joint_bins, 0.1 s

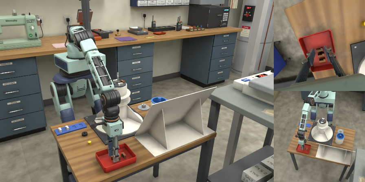R joints 21 80 13 49 -18 49 93, 678 -175 29, 5 -2 -100, -98 17 -6, 40. Torso joints 402. Base. Camera 1421 -655 737, -71 58 -40, 63 77 1

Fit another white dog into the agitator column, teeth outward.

128 126 128 130 128 128 128 74 128 128 128 128
